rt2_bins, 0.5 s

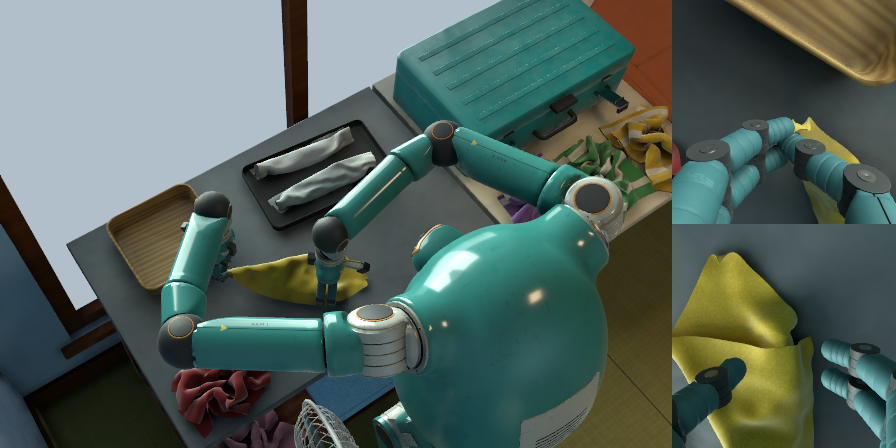R 309 156 845, 5 -4 -100, -76 65 -6, 53, tips 0 -36 146, 12 34 147, -12 35 147. L 446 346 875, -1 3 -100, 49 -87 -3, 0, tips 0 5 146, 12 -1 146, -12 -3 148. Base. Camera -393 620 2466, 43 -29 -85, -53 -85 2

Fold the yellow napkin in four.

0 127 134 125 115 112 128 144 128 128 128 128 128 128 128 128 128 128 128 128 128 128 128 255 128 128 128 128 128 128 128 128 128 128 128 128
